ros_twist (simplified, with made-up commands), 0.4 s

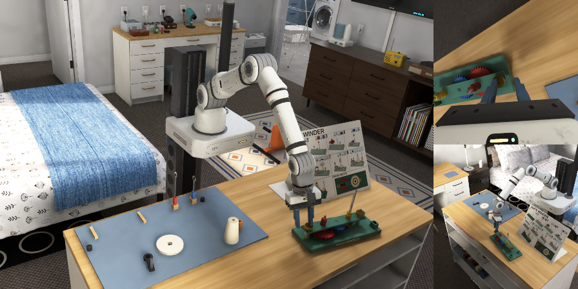R 729 -42 947, 20 9 -98, -36 -92 -16, 36. Base. Camera 1436 -959 1811, -71 52 -47, 56 83 8

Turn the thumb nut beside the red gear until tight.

twist: {linear: {x: 0.017, y: 0.015, z: 0.024}, angular: {x: -0.06, y: 0.12, z: 0.00}}
gripper: {position: 0.036}
cmd_vel: {linear: {x: 0.000, y: 0.000}, angular: {z: 0.000}}
